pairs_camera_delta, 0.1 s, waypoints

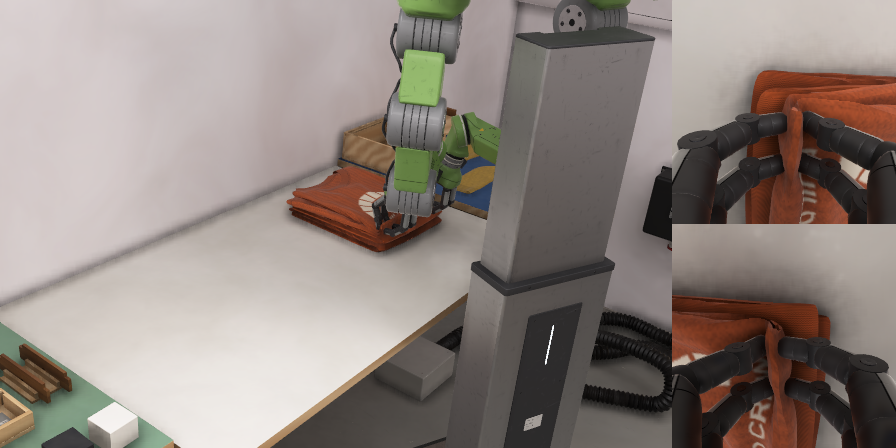R 249 -48 2218, -30 75 59, 73 58 -36, 3, tips 18 -16 142, 18 3 138, -18 6 140, -18 -13 142. L 133 11 2084, -31 75 59, -73 -58 35, 5, tips 19 17 142, 18 -4 138, -18 -5 139, -18 16 141. Base. Camera 1776, 6 -89 -44

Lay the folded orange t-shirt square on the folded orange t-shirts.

R: position x=+4 y=+2 z=-2 rotation rx=-0.4 ry=+0.2 rz=-0.5 grip=+3 thumb thumb_x=+0 thumb_y=+1 thumb_z=+2 index index_x=+0 index_y=+5 index_z=+5 middle middle_x=+0 middle_y=+0 middle_z=+4 ring ring_x=+0 ring_y=+1 ring_z=+2 | L: position x=+5 y=+3 z=-3 rotation rx=-0.7 ry=+0.3 rz=-0.7 grip=+1 thumb thumb_x=+0 thumb_y=+0 thumb_z=+2 index index_x=+0 index_y=-2 index_z=+4 middle middle_x=+0 middle_y=-1 middle_z=+4 ring ring_x=+0 ring_y=-2 ring_z=+2 | base forward=+0 left=-1 turn_left=+0.0
